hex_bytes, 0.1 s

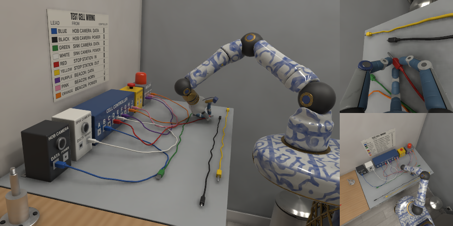R 209 416 1240, 54 66 52, -47 75 -46, 19, tips 0 -19 146, 16 6 145, -16 6 145. Base. Camera 433, 2 32 95, 100 -7 0

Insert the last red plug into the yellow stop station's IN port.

7FD803808800800800FFF8007C582184C82F82F7B282F830800800800
